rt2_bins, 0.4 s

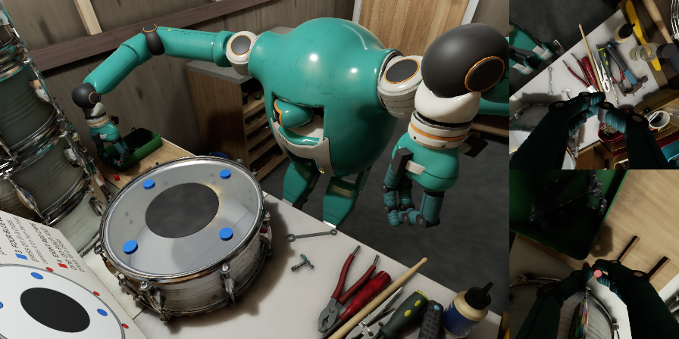R 483 -489 827, 1 0 -100, -60 80 0, 2, tips 0 -9 145, 12 9 147, -12 11 146. L 370 349 1029, 1 1 -100, 61 80 1, 0, tips 0 -1 139, 12 7 141, -12 0 145. Base. Camera 718 385 1378, -55 -54 -64, -65 75 -7

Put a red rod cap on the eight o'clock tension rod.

0 113 155 209 128 128 128 255 128 129 127 128 127 127 128 127 128 128 128 128 128 128 128 255 128 128 128 128 128 128 128 128 128 128 128 128
